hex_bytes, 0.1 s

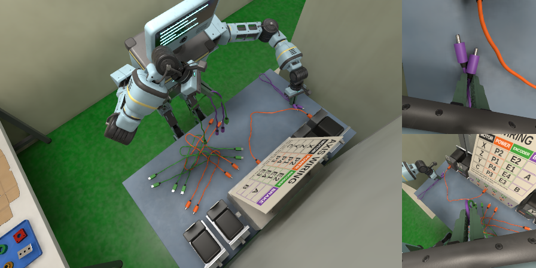R -11 653 480, 62 79 0, 1 0 -100, 5. L 487 1181 767, 10 97 -21, -91 0 -41, 9. Base. Camera 1198, -6 90 43, 100 7 0

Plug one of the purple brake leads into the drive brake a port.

800800800800800800FF87FF8067CB800800800FF2800800800
